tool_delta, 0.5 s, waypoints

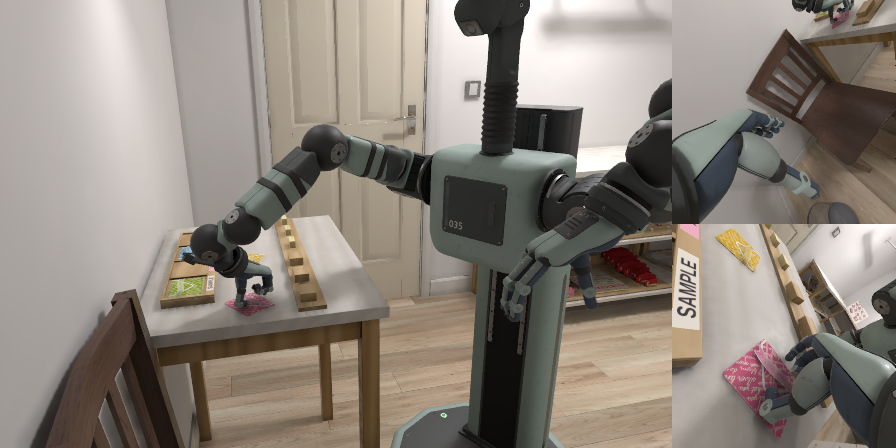R -186 473 930, 4 100 5, 62 -7 78, 29, tips 14 10 91, 13 65 91, 5 36 63, -9 34 55. L 245 274 511, 0 100 1, 100 0 4, 81, tips 13 10 103, 18 -89 104, 3 -89 105, -11 -90 102. Base. Camera 476, -1 31 95, 100 3 0

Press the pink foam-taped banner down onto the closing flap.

R503479483521501509497t501503500i500500500m500500499r500500500 L500500500 B500500500
